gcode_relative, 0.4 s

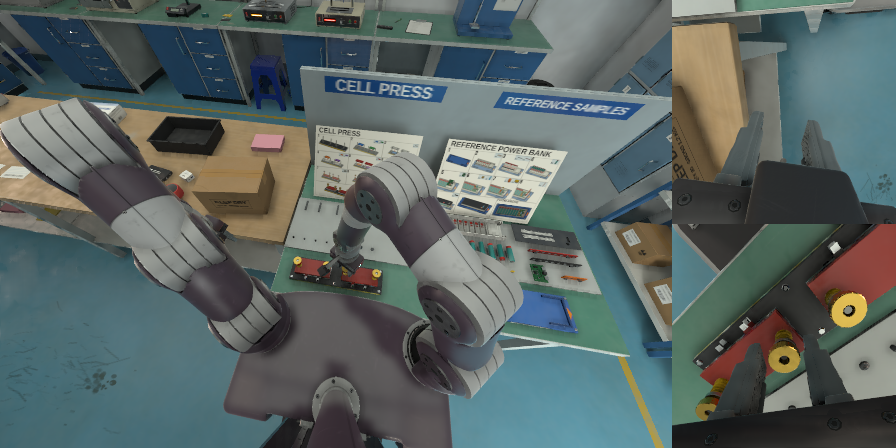R 283 25 915, 1 -1 -100, 50 86 0, 37. L 269 411 989, 15 -10 -98, -96 23 -17, 39. Base. Camera 9 14 1639, 52 9 -85, 16 -99 0

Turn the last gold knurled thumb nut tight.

T1 G91 G1 X0.3 Y-0.3 Z0.0 A0.0 B0.0 C49.8 S37.1
